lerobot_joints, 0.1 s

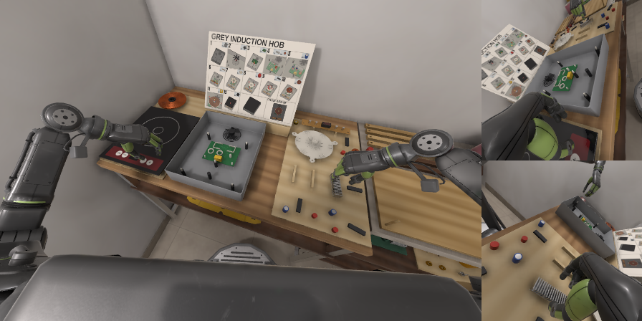R joints 16 74 -21 105 107 -72 -67, 371 -335 67, 1 0 -100, 16 99 0, 26, tips 15 18 124, 15 76 126, 6 44 74, -10 40 66, -22 39 59. L joints 15 54 3 105 87 -88 -44, 418 336 111, 4 -2 -100, -48 88 -3, 37, tips 15 -21 124, 23 -73 125, 7 -72 125, -10 -40 66, -22 -39 60. Torso joints 447. Base. Head 3 55. Camera 93 3 556, 57 3 -82, 5 -100 0
{"right_j1.pos": 16.1, "right_j2.pos": 73.8, "right_j3.pos": -21.0, "right_j4.pos": 104.8, "right_j5.pos": 107.0, "right_j6.pos": -72.4, "right_j7.pos": -66.5, "right_grip.pos": 27, "right_thumb_x.pos": 15.3, "right_thumb_y.pos": 18.4, "right_thumb_z.pos": 124.1, "right_index_x.pos": 15.0, "right_index_y.pos": 75.6, "right_index_z.pos": 125.5, "right_middle_x.pos": 6.4, "right_middle_y.pos": 43.8, "right_middle_z.pos": 74.0, "right_ring_x.pos": -10.0, "right_ring_y.pos": 40.4, "right_ring_z.pos": 65.9, "right_little_x.pos": -21.6, "right_little_y.pos": 38.8, "right_little_z.pos": 59.5, "left_j1.pos": 15.2, "left_j2.pos": 54.2, "left_j3.pos": 3.1, "left_j4.pos": 105.2, "left_j5.pos": 86.7, "left_j6.pos": -88.0, "left_j7.pos": -44.2, "left_grip.pos": 38, "left_thumb_x.pos": 14.9, "left_thumb_y.pos": -20.7, "left_thumb_z.pos": 124.3, "left_index_x.pos": 23.2, "left_index_y.pos": -72.7, "left_index_z.pos": 125.4, "left_middle_x.pos": 6.6, "left_middle_y.pos": -72.3, "left_middle_z.pos": 124.8, "left_ring_x.pos": -10.3, "left_ring_y.pos": -40.1, "left_ring_z.pos": 65.8, "left_little_x.pos": -21.7, "left_little_y.pos": -38.8, "left_little_z.pos": 59.5, "t1.pos": 447.2, "forward.pos": 0.0, "left.pos": 0.0, "turn_left.pos": 0.0, "pan.pos": 2.8, "tilt.pos": 54.8}

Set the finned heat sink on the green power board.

{"right_j1.pos": 14.7, "right_j2.pos": 73.5, "right_j3.pos": -21.4, "right_j4.pos": 104.1, "right_j5.pos": 106.3, "right_j6.pos": -71.3, "right_j7.pos": -67.9, "right_grip.pos": 27, "right_thumb_x.pos": 14.9, "right_thumb_y.pos": 18.2, "right_thumb_z.pos": 124.1, "right_index_x.pos": 14.9, "right_index_y.pos": 75.5, "right_index_z.pos": 125.5, "right_middle_x.pos": 6.4, "right_middle_y.pos": 43.8, "right_middle_z.pos": 74.1, "right_ring_x.pos": -10.1, "right_ring_y.pos": 40.3, "right_ring_z.pos": 65.2, "right_little_x.pos": -21.4, "right_little_y.pos": 38.7, "right_little_z.pos": 59.5, "left_j1.pos": 15.2, "left_j2.pos": 54.2, "left_j3.pos": 3.1, "left_j4.pos": 105.2, "left_j5.pos": 86.7, "left_j6.pos": -88.0, "left_j7.pos": -44.1, "left_grip.pos": 38, "left_thumb_x.pos": 14.9, "left_thumb_y.pos": -20.8, "left_thumb_z.pos": 124.0, "left_index_x.pos": 23.2, "left_index_y.pos": -73.3, "left_index_z.pos": 125.3, "left_middle_x.pos": 6.7, "left_middle_y.pos": -72.4, "left_middle_z.pos": 124.8, "left_ring_x.pos": -10.3, "left_ring_y.pos": -40.0, "left_ring_z.pos": 65.7, "left_little_x.pos": -21.4, "left_little_y.pos": -38.7, "left_little_z.pos": 59.6, "t1.pos": 447.2, "forward.pos": 0.1, "left.pos": 0.0, "turn_left.pos": 0.0, "pan.pos": 2.8, "tilt.pos": 54.8}
